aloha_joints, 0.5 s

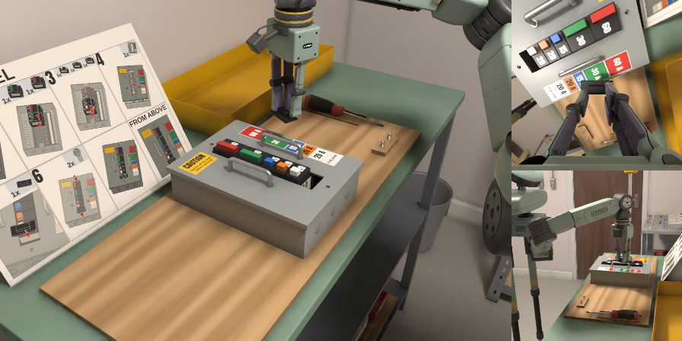R joints 73 116 -70 102 -60 102 -25, 647 -107 159, 1 -1 -100, 89 -46 1, 27. Torso joints 582. Base. Camera 300 608 548, 42 -71 -56, -86 -50 0
[1.270, 2.029, -1.214, 1.784, -1.045, 1.785, -0.438, 0.22, 0.582, 0.000, 0.000, 0.000]

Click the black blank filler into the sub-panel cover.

[1.298, 2.029, -1.034, 2.072, -0.901, 1.765, 0.759, 0.01, 0.581, 0.000, 0.000, 0.000]
